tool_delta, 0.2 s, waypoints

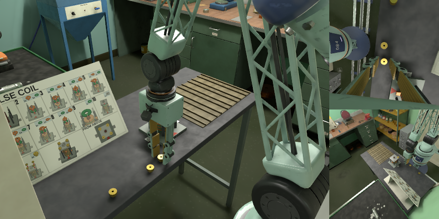R -11 663 717, 0 100 0, -73 0 69, 42. Base. Camera 693, 0 55 83, 100 0 0

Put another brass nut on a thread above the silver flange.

R500500500500500500472 B500500500
